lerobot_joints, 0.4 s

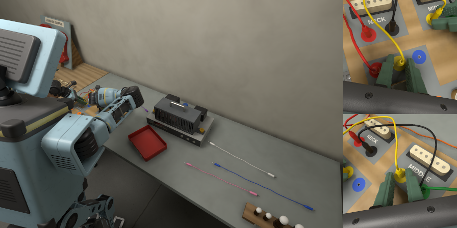R joints 105 17 -109 96 34 -49 79, 573 34 47, 62 36 -69, 49 -87 -1, 20. L joints 108 46 -108 103 75 -37 13, 554 151 49, 37 -44 -82, -77 -64 0, 21. Torso joints 455. Base. Camera -276 -650 864, 70 14 -70, 19 -98 -1
{"right_j1.pos": 105.0, "right_j2.pos": 16.7, "right_j3.pos": -109.4, "right_j4.pos": 95.8, "right_j5.pos": 33.7, "right_j6.pos": -48.7, "right_j7.pos": 79.1, "right_grip.pos": 19, "left_j1.pos": 107.5, "left_j2.pos": 46.1, "left_j3.pos": -107.6, "left_j4.pos": 102.7, "left_j5.pos": 75.2, "left_j6.pos": -36.6, "left_j7.pos": 13.0, "left_grip.pos": 19, "t1.pos": 455.5, "forward.pos": 0.0, "left.pos": 0.0, "turn_left.pos": 0.0}

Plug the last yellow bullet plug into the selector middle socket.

{"right_j1.pos": 106.7, "right_j2.pos": 18.8, "right_j3.pos": -109.1, "right_j4.pos": 100.3, "right_j5.pos": 34.3, "right_j6.pos": -50.7, "right_j7.pos": 79.8, "right_grip.pos": 19, "left_j1.pos": 108.0, "left_j2.pos": 46.8, "left_j3.pos": -107.5, "left_j4.pos": 103.6, "left_j5.pos": 75.5, "left_j6.pos": -37.1, "left_j7.pos": 12.9, "left_grip.pos": 19, "t1.pos": 456.0, "forward.pos": 0.1, "left.pos": -0.2, "turn_left.pos": 0.0}
